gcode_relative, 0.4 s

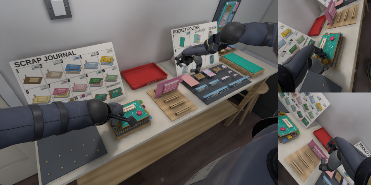R 470 -273 219, 0 0 -100, 94 35 0, 23, tips 16 20 107, 17 74 107, 6 44 74, -10 40 66, -22 39 59. L 440 84 80, 0 0 -100, -71 70 0, 17, tips 16 -31 124, 24 -63 125, 6 -63 125, -10 -43 56, -22 -41 51. Base. Camera 106 206 598, 61 -39 -69, -50 -86 6

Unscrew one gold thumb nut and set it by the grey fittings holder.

T1 G91 G1 X0.0 Y0.0 Z0.0 A0.0 B0.0 C0.0 S23.4
T2 G91 G1 X1.2 Y0.0 Z1.1 A0.0 B0.3 C41.0 S2.2
